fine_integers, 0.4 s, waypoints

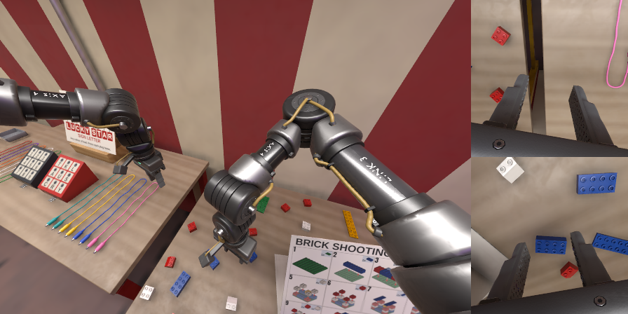R 311 -24 157, 0 0 -100, 66 75 0, 46. L 550 243 247, 0 0 -100, 65 76 0, 46. Base. Head -6 40. Camera 135 -9 689, 76 -8 -65, -10 -99 0
31109,-2381,15658,11013,29408,-28,4576,55049,24262,24711,-10801,-29483,-29,4567,0,0,0,-1001,7008

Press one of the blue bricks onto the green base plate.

32656,-4272,13350,18815,25130,-41,4585,52242,20797,20489,-18535,-25344,-50,4565,1,0,4,-1003,7015
